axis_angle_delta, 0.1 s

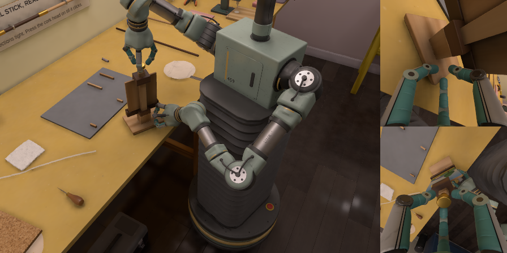R 373 -239 327, -3 -14 -99, -32 94 -13, 37, tips 0 -26 146, 23 13 147, -23 13 146. L 320 -239 39, 8 -82 -57, 5 -57 82, 24, tips 0 20 147, 17 -10 147, -17 -10 147. Base. Camera 862 524 921, -48 -51 -71, -72 69 0

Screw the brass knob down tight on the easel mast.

right position: 0.0 0.0 0.0; rotation: 0.11 0.12 -0.99 0.5; gripper: 2.8; thumb: 0.0 0.4 0.0; index: -0.5 -0.2 0.0; middle: 0.4 -0.2 0.0
left position: 0.0 0.0 -0.3; rotation: 0.76 0.64 0.02 0.3; gripper: 3.0; thumb: 0.0 0.0 0.0; index: 0.2 -0.4 0.2; middle: -0.2 -0.4 0.2
base: 0.0 0.0 0.0
